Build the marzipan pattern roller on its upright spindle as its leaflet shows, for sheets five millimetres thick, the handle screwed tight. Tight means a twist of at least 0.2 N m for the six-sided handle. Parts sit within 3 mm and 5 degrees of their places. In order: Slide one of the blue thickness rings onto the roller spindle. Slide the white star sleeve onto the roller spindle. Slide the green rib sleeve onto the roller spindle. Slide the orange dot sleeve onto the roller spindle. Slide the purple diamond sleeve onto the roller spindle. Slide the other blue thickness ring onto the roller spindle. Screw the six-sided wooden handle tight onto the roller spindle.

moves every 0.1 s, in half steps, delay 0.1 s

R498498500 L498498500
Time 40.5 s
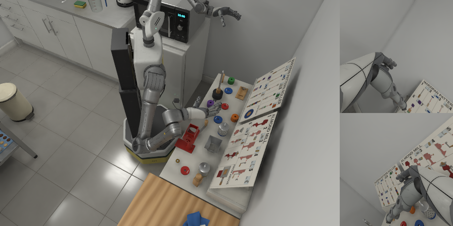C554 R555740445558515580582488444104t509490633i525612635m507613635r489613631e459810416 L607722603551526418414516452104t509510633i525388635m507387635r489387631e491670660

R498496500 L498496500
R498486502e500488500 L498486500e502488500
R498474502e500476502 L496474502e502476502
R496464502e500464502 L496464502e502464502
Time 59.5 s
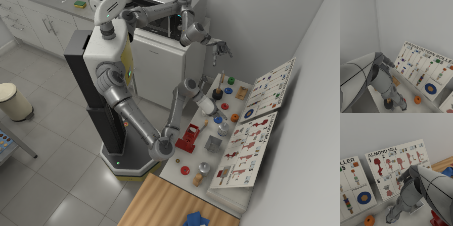C554 R570749436564573524535500406072t509490633i517608636m506547580r489543571e491738374 L579721506535579450418500443074t509510633i516388634m507453580r490457571e523694602

hold
hold
R496496500
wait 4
R496498502
Re495526514
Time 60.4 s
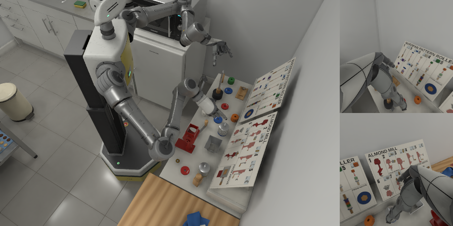C554 R569749436564573524535500406072t509490633i517608636m506547580r489543571e491738374 L579721506535579450418500443074t509510633i516388634m507453580r490457571e523694602

Re485562535
R498498502e479586554
Re476590566
Re473588575
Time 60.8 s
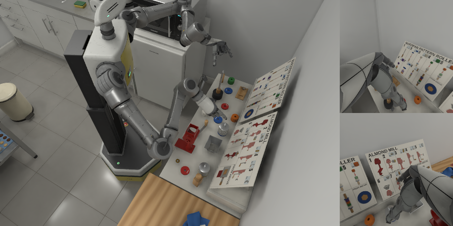C554 R569748437563573524536500407072t509490633i517608636m506547580r489543571e488748380 L579721506535579450418500443074t509510633i516388634m507453580r490457571e523694602

Re473582583
R498500500e474576589
Re476566591
Re484540564
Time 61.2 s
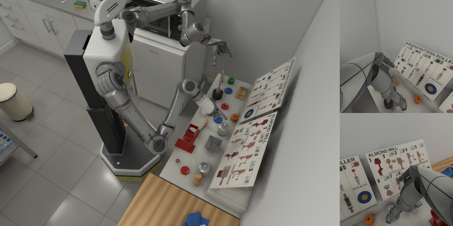C554 R569748437563574525536501407072t509490633i517608636m506547580r489543571e483765396 L579721506535579450418500442074t509510633i516388634m507453580r490457571e523694602

hold
hold
hold
hold
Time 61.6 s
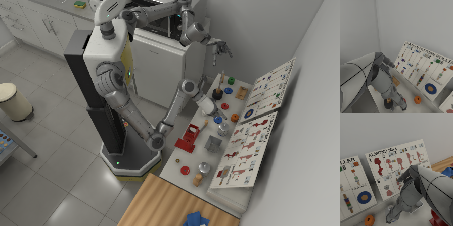C554 R569749437564573524535500406072t509490633i517608636m506547580r489543571e480770404 L579721506535579450418500443074t509510633i516388634m507453580r490457571e523694602

hold
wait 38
L497518490t501496501i500507502
L496544480t501492501i500511502
L495574470t502490501i500513501
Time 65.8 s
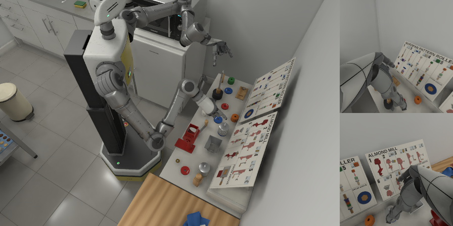C554 R569748437564573524535500406072t509490633i517608636m506547580r489543571e480770404 L579723505535579450418500443072t509509633i516389635m507453580r490457571e524694602

L495594462t502490500i500511500e511564465
L494610454t502491500i500509497e510572457
L492616453t502491496i500509493e506578453
L492618453t502491493i500504496e502582450
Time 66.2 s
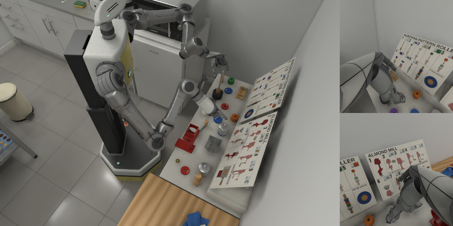C554 R569749437564573524535500406072t509490633i517608636m506547580r489543571e480771404 L579742498535579450418500442050t511496634i517406635m507453580r490457571e526707595

L492618453t501496496i500503496e498578450
L492620453t501497496e493578448
L494618450t500496500i500504499e481594447
L494618452t500499499i499500500e471602446
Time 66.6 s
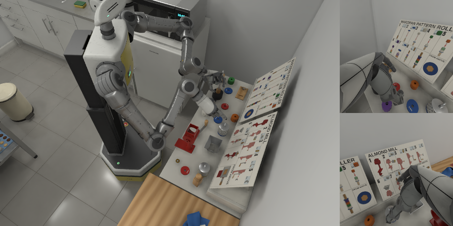C554 R569749437564573524535500406072t509490633i517608636m506547580r489543571e480770404 L578767487535579450418500443038t513487628i517413629m507453580r490457571e526724584

L494618454e469588447
L494606458t500501499e465582449
L495592462e462578453
L494570474
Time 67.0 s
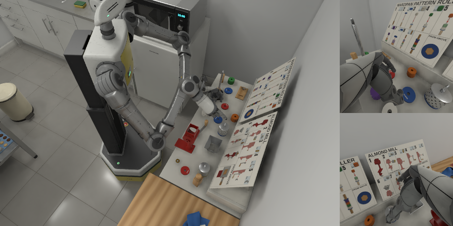C554 R569749437564573524535500406072t509490633i517608636m506547580r489543571e480770404 L577792477535579450418500443037t513486627i516413629m507453580r490457571e520742573

L497544484
L499520492
L498506498
L498498502
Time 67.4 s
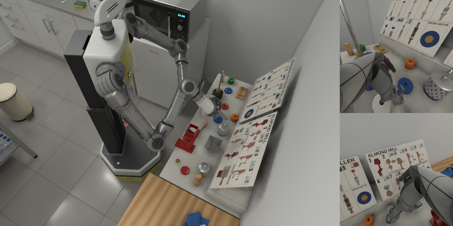C554 R569749437564573524535500406072t509490633i517608636m506547580r489543571e480771404 L576803473535579450418500443037t513486627i516413629m507453580r490457571e515751567

hold
hold
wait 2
L500496500
hold
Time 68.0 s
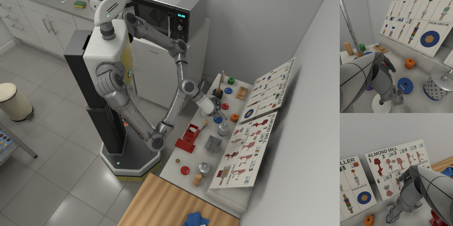C554 R569749437564573524535500406072t509490633i517608636m506547580r489543571e480771404 L577803473535579450418500442037t513486627i516413629m507453580r490457571e515751567

L498498500
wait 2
L500504498
L503510494
L507516489
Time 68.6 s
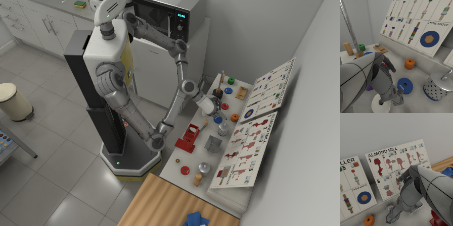C554 R569749437564573524535500406072t509490633i517608636m506547580r489543571e480771404 L577803473535579450418500442037t513486627i516413629m507453580r490457571e515751567

L507518487
L509522485
L511526483500502500500
L511526483
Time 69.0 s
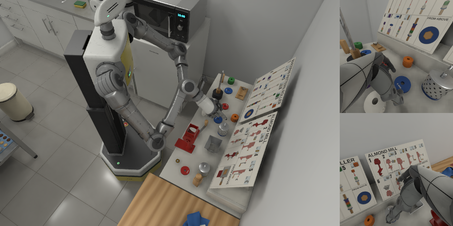C554 R569749437564573524535500406072t509490633i517608636m506547580r489543571e480771404 L579807470535579450418500443037t513486627i516413629m507453580r490457571e514753563

L509524483e483522471
L507520487e482522474
L505516491
L504508496
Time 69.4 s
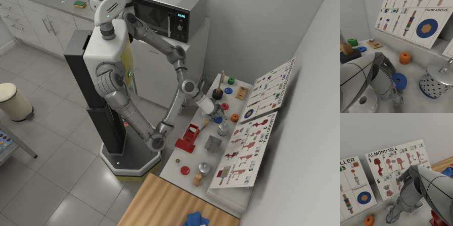C554 R569749436564573524535500406072t509490633i517608636m506547580r489543571e480770404 L581813466534579449418500443037t513486627i516413629m507453580r490457571e512756557

hold
hold
R500500500
Lt500499499i500501498
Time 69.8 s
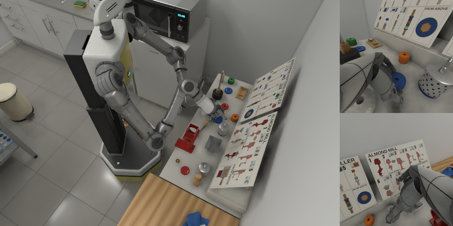C554 R569748437564573524535500406072t509490633i517608636m506547580r489543571e480770404 L582813465534579449418499443037t513486626i516413629m507453580r490457571e511756556

L502506500t501496496i501504495
L504506500
L504504500t500497499i500500501
L502502502t500493503i501509501m500500498r500500499
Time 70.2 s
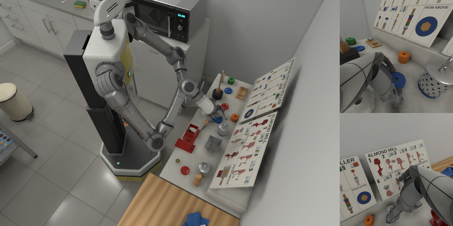C554 R569749436564573524535500406072t509490633i517608636m506547580r489543571e480770404 L582814465534579449418499443034t514484623i516415625m507453580r490457571e511757556

Lt500485502i502517498m500500496r500500497
Lt501478498i503523494
Lt501478497m500500497r500500497
L500506500t501479495i502518494m500500497r500500497
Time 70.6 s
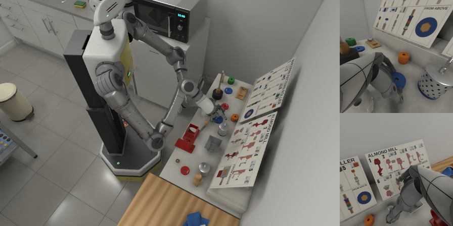C554 R569748437564573524535500406072t509490633i517608636m506547580r489543571e480770404 L582814465535579449418500443031t514482626i517419626m507453577r490457568e512756555

L500504500t501478495m500500497r500500497
L500502502t501479495i502519493m500500497r500500497
L500500502t501481496m500500497r500499497
L498498502t501480496m500500497r500499497
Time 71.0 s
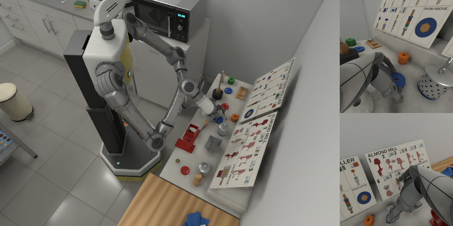C554 R569749436564573524535500406072t509490633i517608636m506547580r489543571e480770404 L583813465535579449418500443029t514481625i517419626m507453573r490456565e512756555

L498494502t501480496m500500497
L498488502t501480496m500499497r499499498
L497470506t501480496
L493450511500498498500t501480495r499499499e514482517
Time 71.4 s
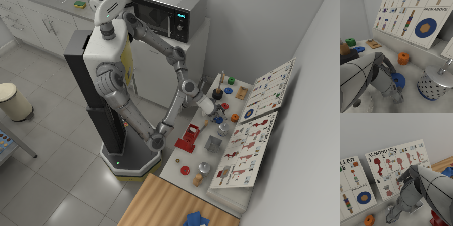C554 R569749436564573524535500406072t509490633i517608636m506547580r489543571e480771404 L583813465535579449418500443029t514481625i517419625m507452569r489455562e512756556

L488434527500496500500t501480495r500499499e517478533
L482424544500494500500t501480495e512480547
L477420562500490500500t501480495e507482560
L472418571500490500500t501480495e506480564
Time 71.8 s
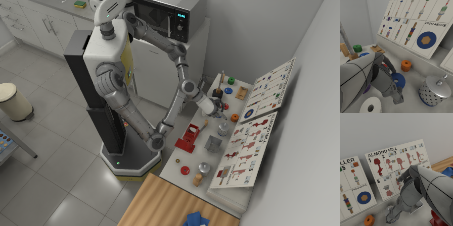C554 R569749436564573524535500406072t509490633i517608636m506547580r489543571e480770404 L581800470536579450419500441029t514481625i517419625m507452568r489454560e514753563

L473418575500488500500t501479495e502480564
L473418577500488500500t501479495e500478562
L477420578502488500500t501480495e499476558
L483420578502486500500t501480495e501474556
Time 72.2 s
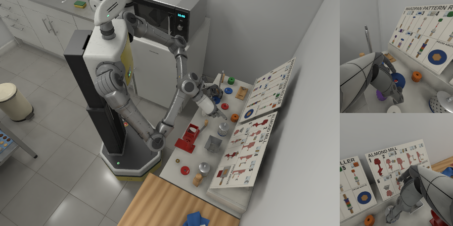C554 R569749437564573524535500406072t509490633i517608636m506547580r489543571e480770404 L575783485541578453424500434029t514481625i517419625m507452568r489454560e514748577

L489420579500486500500t501480495e501472552
L495420581500484500500t501480495e500468550
L501422580500484502500t501480495e502464546
L507420580500484502500t501479495e502462544
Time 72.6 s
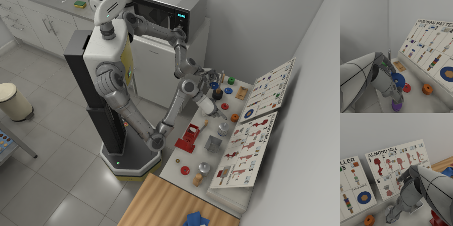C554 R569749437564573524535500406072t509490633i517608636m506547580r489543571e480770404 L573767502545578457431500427029t514481625i517419625m507452568r489454560e514743589

L511424575502484500500t501479495e502464540
L514432569502484500500t501480495e503464534
L513448553502488500500t501480495
L509464537500490500500t501479495
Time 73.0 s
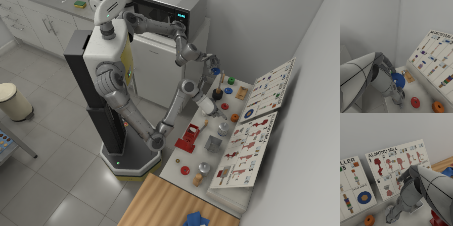C554 R569749437564573524535500406072t509490633i517608636m506547580r489543571e480770404 L576751518549579463440500420029t514481625i517419625m507452568r489454560e514735598

L504482520t501479495
Lt501479494
Lt501479494
Lt501480494
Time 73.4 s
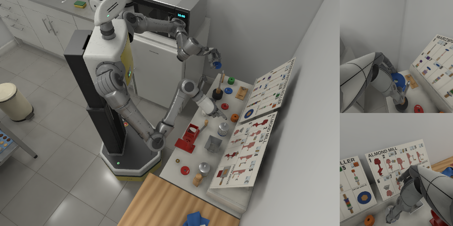C554 R569749437564573524535500406072t509490633i517608636m506547580r489543571e480771404 L577747524551579465443500418029t514481625i517419625m507452568r489454560e514733600

Lt501480495
Lt501480495
L496498498t501480495
Lt501480495
Lt501480495
Lt501480495i503518494
Lt501480495
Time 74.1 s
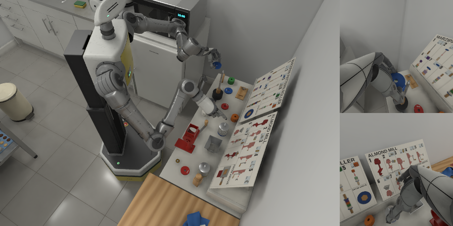C554 R569749437564573524535500406072t509490633i517608636m506547580r489543571e480771404 L577747523551579465444500417029t514481625i517419625m507452568r489454560e514733600

Lt501480495
R495508507t501505501i500499500 L507498493t501480495
R488526519500496500500t502509501i500496500 L524500482498500502500t501480495
R481550536500492500500t502511500i500494499 L538500471t501480495
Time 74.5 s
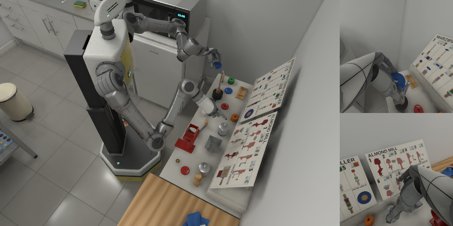C554 R569749437564573524535500406070t509491633i517606636m506547580r489543571e480771404 L578747523551579465444500417029t514481625i517419625m507452568r489454560e514733599

R474574550500490500500t502510500i500496499e453530510 L543500466496500502500t501480495e523490466
R469590563500488502500t501505500i500497498e445532509 L536506473t501480495
R466598569500484502500t501504500e441532511 L519516484t501480495
R464602571500484500500t501503500i500497500e439530512 L506524495t501480495
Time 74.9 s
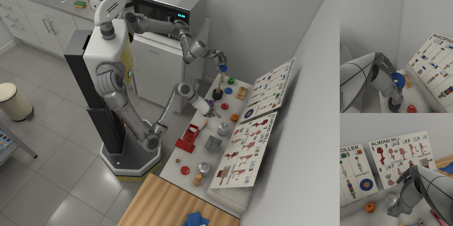C554 R564764447562574528542500409053t511504634i517598636m506547580r489543571e471777407 L586748517549579464444497418029t514481625i517419625m507452568r489454560e518732593

R462604574500484500500t500504500i500496500e443526511 L500532500498500500500t501480495
R464598569500484500500t500514500i500486500m500500497r500501498e451520512 L498546500t501480494
R469590563502486500500t500501500i499499500m500499500r500501500e461516512 L498566500t501480494
R476574550502488500500m500500501 L498582500t501480495
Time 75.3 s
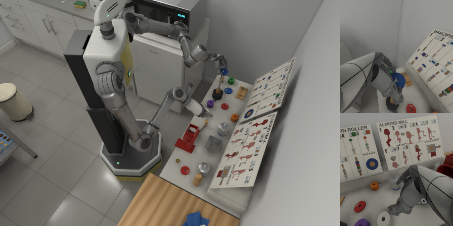C554 R557785463558574534551499414043t512510634i517591636m506547579r489543571e459782409 L587755516549579463444496418029t514481625i517419625m507452568r489454560e517735593

R481552534500492502500t499493500i500506500r500500501 L498590500t501480495e476538498
R488528519500494502500 L496594500t502480495e476538496
R495510509t500499500 L496594500t502480495e477538494
L496588500t502480495e479536492
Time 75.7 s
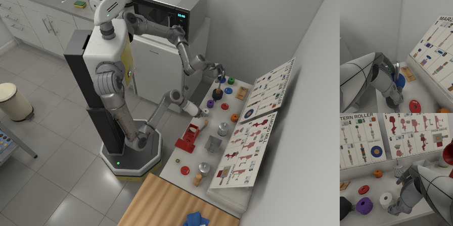C554 R553797471555574538557500418047t511507634i516594636m506547580r489544571e454784411 L587774516549579463444496418029t514481624i517419625m507452568r489454560e512743592

L498576500t502480495e481530492
L496558500t502480495e485522491
L498538500t502480495e491514493
L496522500t502480495
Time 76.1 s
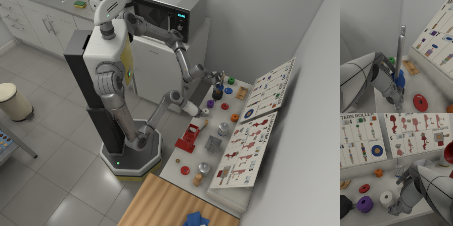C554 R553798471555574538557500418047t511507634i516594636m506547580r489544571e454784411 L587791516549579463444496418029t514481624i517419625m507452568r489454560e508749591

Lt502480495
L498502500t502480495
Lt502480495
Lt502480495
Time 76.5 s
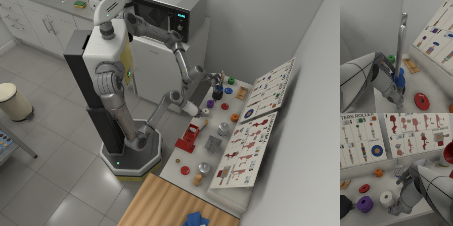C554 R553798471555574538557500418047t511507634i516594636m506547580r489544571e454784411 L587793516549579463443496418029t514481624i518419625m507452568r489454560e507750591

Lt502480495
Lt501482496i501515495
Lt501485499i500511501
Lt498498508i498496509m500501503r500500502
Lt496516511i499480510m500501507r500502505
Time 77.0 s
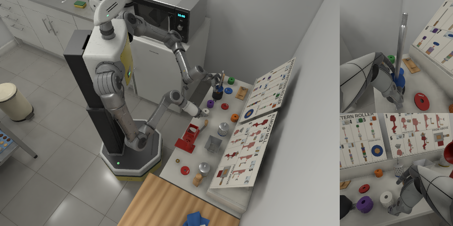C554 R553798471555574538557500418047t512507634i516594636m506547580r489544571e454784411 L587793516549579463443496418029t514480624i517418626m507452568r489454560e507750591

Lt495528507i499471506m500501510r500503507
Lt496527501i501480501m500501508r500502508
Lt498515497m500500505r500501506
Li500497499
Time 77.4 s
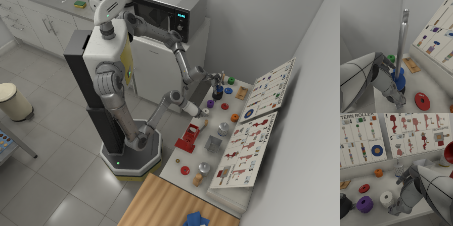C554 R553798471555575538557500418047t511507634i516594636m506547580r489544571e454784411 L588794516549579463443496418066t510504635i516391635m507453578r489457568e507751591

hold
Lt500501500
hold
Rt500499500i500501500 Lt500497501i500499500
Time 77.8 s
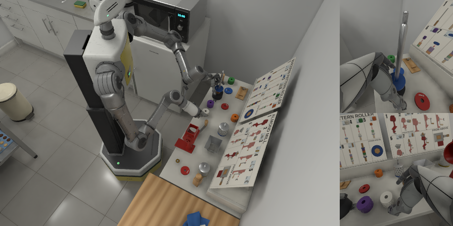C554 R553798471555574538557500418047t512507634i516594636m506547580r489544571e454784411 L587794516549579463443496418072t509510633i516391635m507453580r489457571e507751591

R502504502t501502500i500497500 L485494507t501492501i500503500
R507512505t501503500 L466488521t502489500i500506500
R513520511i500497500 L445482539t502489500i500509500e476498546
R517524515t501503500i500496500 L431476554500498498500t501491500i500509500e465496561
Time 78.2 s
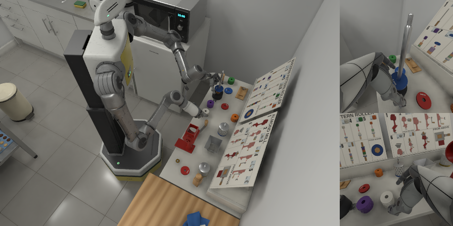C554 R554799472555574538557500418045t512509634i516592636m506547580r489544571e454784412 L584793518549579463444496418062t510502634i516395635m507453580r489457571e505751593

R522528516t501503500 L426472569500492498500t501496500i500505500e445508563
R521528514i500496500 L427470585500486496500t500500501i500501500e429520559
R517524513t501503500i500496500 L432466596501480494500t500495500i500505500m500500499e412534552
R513520511i500495500 L439464602501474490500t500498500i500502500m500500501e410534546
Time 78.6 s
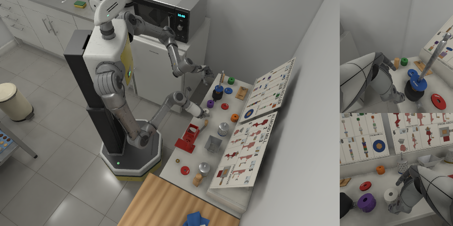C554 R559805475555574538557500418040t512512634i516588636m506547580r489544571e457784415 L570787532552578465448497415051t511495634i516403635m507453580r489457571e494752607

R509512507t501503500i500495500 L444468597501474490500t500498500i500503500m499500500e413532536
Ri500495500 L451472585499476492500t500501500i500499500m500500501e416534524
R500500498i500494500 L462478566501482494500e431528514
Rt501503500i500494499 L474484547502486496500e452520504
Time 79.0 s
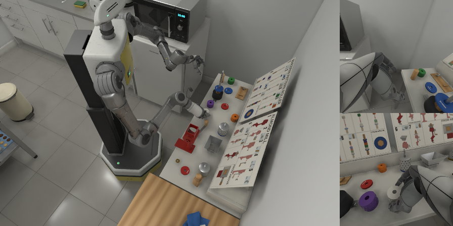C554 R561808477555574538557500418033t513515634i517582636m506547580r489544571e458784417 L558780553561574474463499407047t512492634i516406635m506453580r489457571e475759615

Ri500494499 L486492525e472514499
Rt501504500i500495500 L495498509502496498500
Rt500503500i500497500
Rt500509499i500492498m500500497r500500498 L498498498
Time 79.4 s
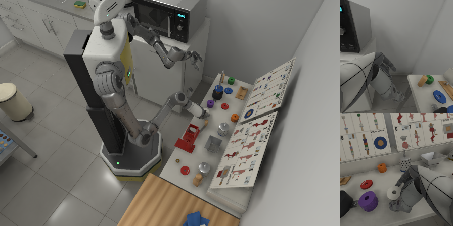C554 R561808477555574538557500418030t513517634i517577635m506547580r489544571e458784417 L555778559564573478468500405047t512492634i516405635m507453581r489457571e468762616

Rt501514498i502487497r500500497
R498498498t501514498m500500496r500500497
R498480500t501516498i502486497m500500497r500500497
R498456500t501515498m500500497r500500497
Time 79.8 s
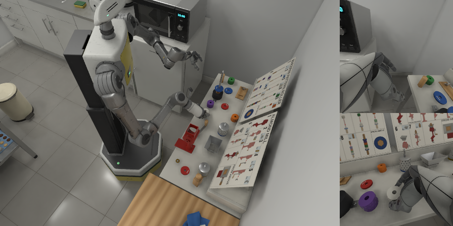C554 R561808477555574538557500418028t513518634i517576635m506547577r489544569e458784417 L555778560565573479469500405047t512492634i516405635m507453581r489457571e468762616

R505432510500498498500t501515498m500500497r500500497e526494504
R512418519500496500500t501515498m500500497r500500497e541490510
R521402534500492500500t501515498m500500497r500501497e558484525
R528390548500490500500t501515498m500500497r500501497e579472531
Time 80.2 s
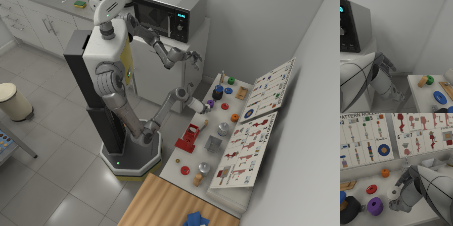C554 R562796479554574539558500419027t513518634i517576635m506547573r489544565e463783418 L555778559565573479469500405047t512492634i516405635m507453581r489457571e468762616

R531380557500488500500t501515498m500500497r500501497e602454523
R533378559500488500500t501515498m501501497r500501498e605446529
R533380559500488500500t501515498e594448544
R533380557500488500500t501515498r500501499e585446555
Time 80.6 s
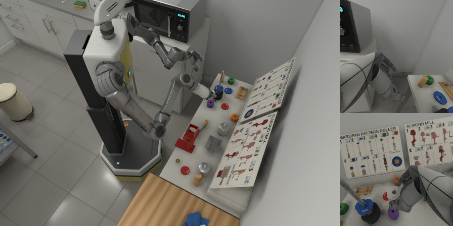C554 R569772490551574543565500424027t513519634i517576635m507548569r489545561e482775424 L555778560565573479469500405047t512492634i516405635m507453581r489457571e468762616

R529384556500488500500t501515498e579444553
R527394550500488500500t501515498e569444548
R521418538502490500500t501515498e552454538
R514442525t501515498
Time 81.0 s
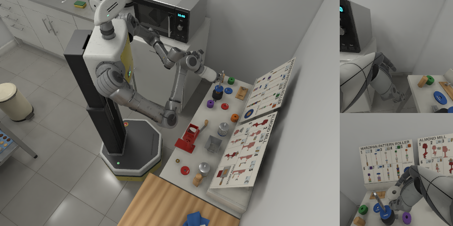C554 R575749503547575547571500430028t513519634i517576635m507548568r489546560e498764435 L555779560565573479469500405047t512492634i516405635m507453581r489457571e468762616

R507466511500498498500t501515498
Rt501515498
Rt501515498
Rt501515498
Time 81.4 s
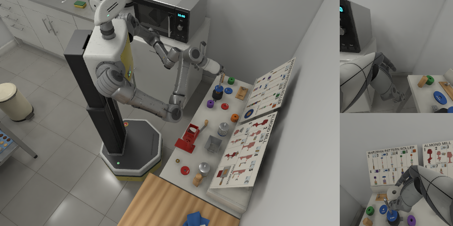C554 R578741507546574548573500432028t513519634i517576635m507548568r489546560e503759439 L555778560565573479469500405047t512492634i516405635m507453581r489457571e468762616

Rt501515498
Rt502515498
Rt502515497
R498498496t502515497
Rt502515498
R498498496t502515498i501485497
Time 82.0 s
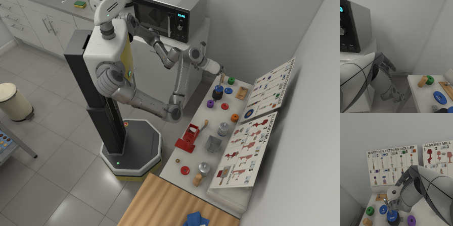C554 R578741506546574549573500431028t513519634i517576635m507548568r489546560e503759439 L555779560565573479469500405047t512492634i516405635m507453581r489457571e468762616

Rt502515498
Rt501515498
R502498502t501515498
R514500517t501515498
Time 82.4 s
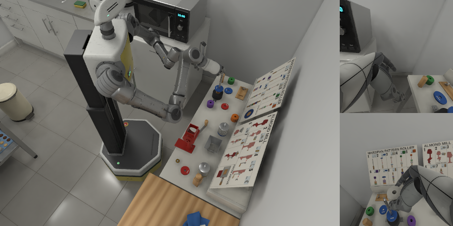C554 R578741506546574549573500431028t513518634i517576636m507548568r489546560e503759439 L555778560565573479469500405047t512492634i516405635m507453581r489457571e468762616

R527502530t501515498
R534502539t501515498e520476522
R531506535t501515498e525470512
R520514522t501515498i501486497e518478496
